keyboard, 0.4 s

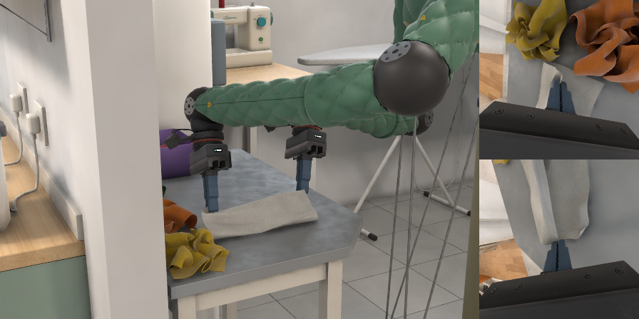R 129 509 1425, -10 86 -50, -39 43 82, 2. L -65 509 1323, 6 90 -44, -39 43 81, 2. Base. Camera 560, 0 30 96, 100 2 0

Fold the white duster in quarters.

R> a8 f15 w14 k4 l2 x1 L> a8 f16 w15 k4 l2 x2
